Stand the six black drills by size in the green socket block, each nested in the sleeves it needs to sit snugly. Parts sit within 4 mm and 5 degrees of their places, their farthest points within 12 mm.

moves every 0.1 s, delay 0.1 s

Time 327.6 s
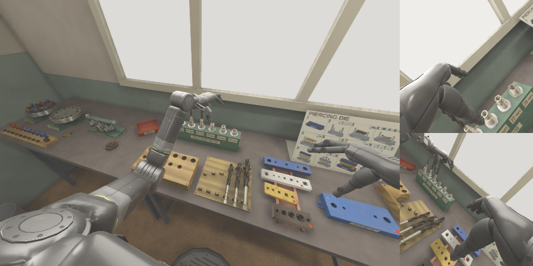C541 R580576302482593533487464592096t515488623i521606624m504606625r487607622l472604602e629553195 L514588397534587536440550437096t517511623i524398626m506394625r490460566l479461561e449607316 E521541

L502513484500506500500t498495501i500502500m500505500l500500499
L504522474500511501500t500494501i500501500m500501500
L506528467499515501500t500489503i500503501m500504501r500500499l500500498
L507531464499518501500t500495500i500504500m500505500r500499500l500500499
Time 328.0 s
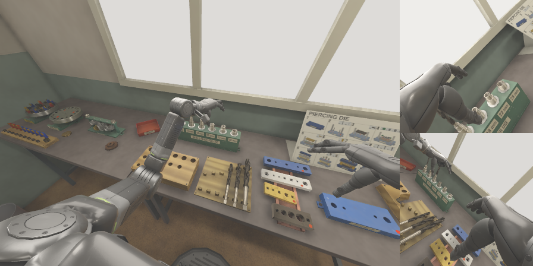C541 R580576302482592533487464592096t515488623i521606624m504606625r487607622l472604602e629553195 L517596388538587531432549445092t515505625i524398625m506397625r490460566l479461560e445613311 E521541

L506530464499520501500t500496500i500510500m500510500r500500501
L506530466500521502500t500497499i500509500m500510500r500500501l500500501
L506528467500521502500t500492499i500509499m500511500
L506527469499521502500t500496500i500499500m500502500r500500499
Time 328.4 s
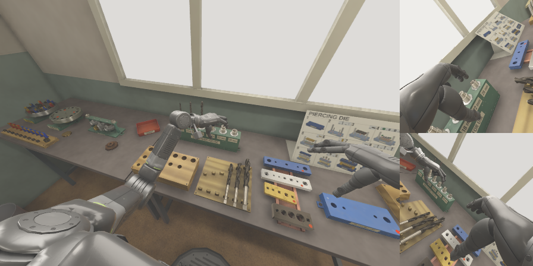C541 R580576302482592533487464592096t515488623i521606624m504606625r487607622l472604602e629553195 L520608374542588520418547467074t515498625i523410626m506409625r490460566l478461560e439617306 E521541

L506527469499521502500t500501500i500499500m500501500
L506527470499520502500t500498500i500503500m500505500
L506528470499520502500t500491500i500510500m500512500
L506527470499520501500t500489500i500510500
